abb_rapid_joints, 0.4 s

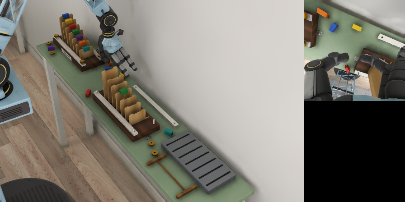R joints -20 34 -10 117 20 27 63, 642 139 126, 6 7 -100, 37 -93 -4, 27, tips 0 -26 158, 30 123 158, 0 24 160, -30 125 157. Torso joints 569. Base. Camera -60 -1420 1284, 40 66 -63, 86 -51 0
MoveAbsJ [-20.2,34.1,-10.1,116.8,20.2,26.7,62.7], vmax, fine, tool0;
g_MoveTo 26.8;
Set_thumb [0.0,-26.1,157.6];
Set_index [30.3,123.3,158.3];
Set_middle [0.0,24.0,160.1];
Set_ring [-30.3,124.8,157.0];
Set_torso [569.2];
Set_base [0.0,0.0,0.0];

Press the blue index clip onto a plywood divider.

MoveAbsJ [-27.2,38.3,-13.7,114.6,27.0,24.1,78.4], vmax, fine, tool0;
g_MoveTo 27.1;
Set_thumb [0.0,-26.0,157.7];
Set_index [30.3,125.5,156.8];
Set_middle [0.0,23.6,159.6];
Set_ring [-30.3,124.2,156.5];
